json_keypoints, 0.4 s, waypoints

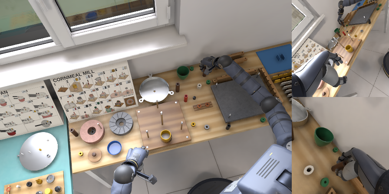R 705 -359 48, 0 0 -100, 100 -1 0, 16, tips 15 31 124, 24 61 125, 6 62 125, -10 40 62, -21 40 56. L 420 260 212, 0 0 -100, -64 77 0, 45, tips 15 -17 124, 24 -76 125, 6 -77 125, -10 -40 66, -21 -39 60. Base. Camera 134 310 1307, 44 -19 -88, -55 -83 -9
{"right": {"points": [705.2, -358.8, 168.0, 687.4, -359.1, 48.0, 722.9, -359.4, 48.0], "thumb": [15.4, 31.1, 123.6], "index": [23.7, 61.2, 125.0], "middle": [6.2, 62.1, 124.8], "ring": [-10.1, 40.0, 61.7], "little": [-21.1, 40.2, 55.5]}, "left": {"points": [420.4, 259.7, 332.5, 399.6, 284.7, 212.5, 440.7, 234.9, 212.4], "thumb": [14.9, -17.1, 124.0], "index": [23.6, -76.2, 125.1], "middle": [5.8, -77.0, 125.0], "ring": [-9.9, -39.9, 66.1], "little": [-21.5, -39.4, 59.9]}, "base": [0.0, 0.0, 0.000]}

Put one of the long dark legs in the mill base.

{"right": {"points": [705.3, -358.8, 169.8, 695.3, -359.1, 49.8, 715.4, -359.3, 49.8], "thumb": [17.0, 50.3, 117.0], "index": [21.7, 51.0, 121.7], "middle": [6.1, 53.1, 121.3], "ring": [-10.0, 41.0, 57.3], "little": [-21.1, 40.5, 52.3]}, "left": {"points": [420.4, 259.7, 332.5, 399.5, 284.9, 212.5, 440.8, 234.8, 212.4], "thumb": [15.0, -16.7, 124.1], "index": [23.6, -76.4, 125.1], "middle": [5.8, -77.2, 125.1], "ring": [-9.9, -39.9, 65.3], "little": [-21.3, -39.5, 60.0]}}
